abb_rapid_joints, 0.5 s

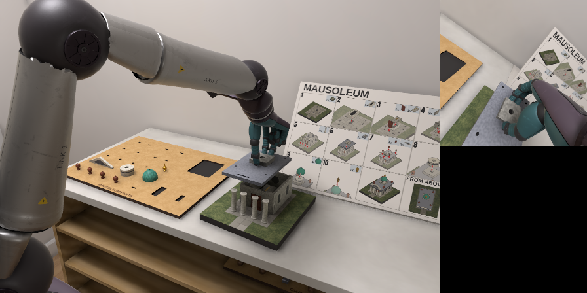R joints 42 22 26 87 1 38 -18, 593 -163 132, -1 0 -100, 100 -6 -1, 41, tips 15 18 125, 23 74 126, 6 74 125, -10 43 56, -22 42 51. Torso joints 520. Base. Camera -121 -458 486, 79 46 -40, 50 -86 0
MoveAbsJ [41.6,21.5,25.6,87.4,1.4,37.9,-18.1], vmax, fine, tool0;
g_MoveTo 41.2;
Set_thumb [15.2,18.2,124.5];
Set_index [23.5,74.4,125.6];
Set_middle [6.3,74.4,125.3];
Set_ring [-9.9,43.3,55.8];
Set_little [-21.8,41.6,51.2];
Set_torso [520.2];
Set_base [0.0,0.0,0.0];

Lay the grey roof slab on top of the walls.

MoveAbsJ [44.3,23.0,25.8,89.2,2.9,35.2,-21.7], vmax, fine, tool0;
g_MoveTo 26.6;
Set_thumb [16.1,32.5,122.3];
Set_index [22.8,66.5,123.6];
Set_middle [6.5,67.8,123.4];
Set_ring [-10.0,43.6,55.6];
Set_little [-21.4,41.6,51.2];
Set_base [0.0,0.1,0.0];
